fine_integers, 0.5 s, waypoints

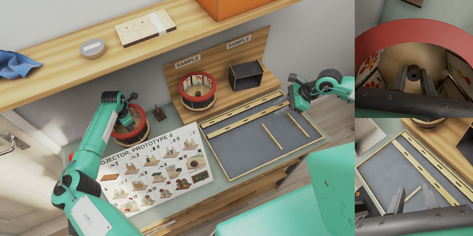R 509 -305 174, 30 50 -81, 86 -50 1, 38. L 724 304 118, 0 -1 -100, -94 -33 1, 27. Base. Camera 112 181 958, 56 -10 -82, -35 -93 -13
50875,-30526,17358,-23681,-13665,-7754,3792,72410,30403,11838,25494,-18145,111,2725,0,0,0

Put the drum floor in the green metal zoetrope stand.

50859,-30530,17370,-23679,-13665,-7760,3792,72396,30452,11194,25495,-18144,114,1730,-2,-8,-4
